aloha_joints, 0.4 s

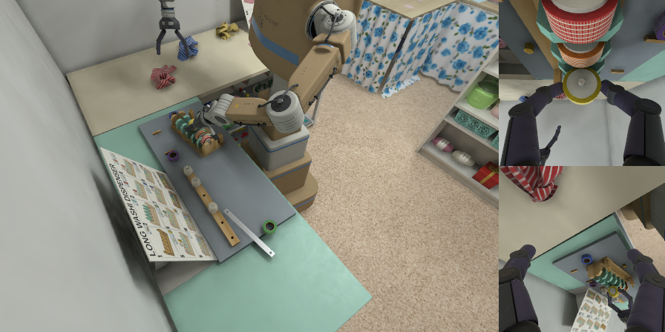R joints 102 67 -107 102 -64 11 -23, 404 -372 1009, 17 30 -94, -86 50 0, 120, tips 0 -69 147, 0 68 147. L joints 65 30 -91 86 -32 -2 -27, 453 44 916, 23 -68 -70, 95 31 0, 42, tips 0 30 146, 0 -29 146. Torso joints 589. Base. Camera 604 857 1675, -27 -54 -80, -90 44 0
[1.141, 0.529, -1.586, 1.508, -0.550, -0.038, -0.478, 0.33, 0.000, 0.030, 0.146, 0.000, -0.029, 0.146, 1.782, 1.166, -1.873, 1.780, -1.118, 0.195, -0.397, 0.95, 0.000, -0.069, 0.147, 0.000, 0.068, 0.147, 0.589, 0.000, 0.000, 0.000]

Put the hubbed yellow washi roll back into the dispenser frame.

[1.115, 0.513, -1.595, 1.469, -0.525, -0.029, -0.507, 0.21, 0.000, 0.014, 0.141, 0.000, -0.005, 0.139, 1.782, 1.166, -1.873, 1.779, -1.118, 0.195, -0.398, 0.96, 0.000, -0.069, 0.147, 0.000, 0.068, 0.147, 0.589, 0.000, 0.000, 0.000]
